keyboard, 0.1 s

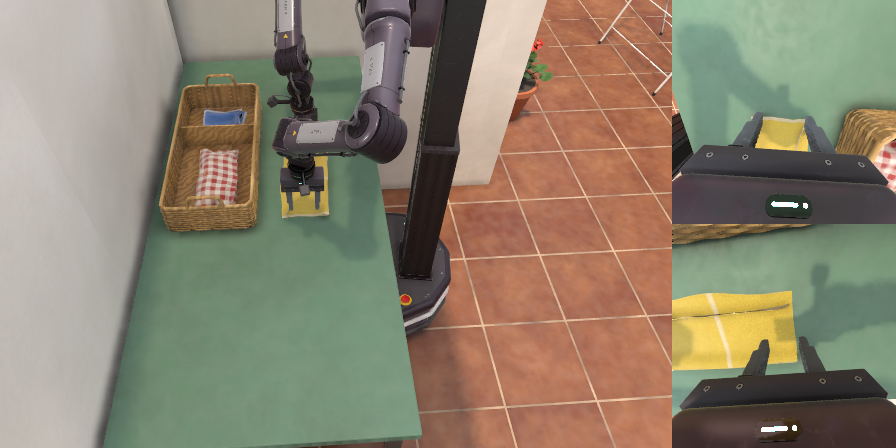R -100 1082 1252, 0 100 0, -4 0 100, 42. L -87 1052 955, 0 100 0, -100 0 -5, 60. Base. Camera 1149, 0 76 64, 100 0 0

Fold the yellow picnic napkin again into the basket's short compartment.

R> z3
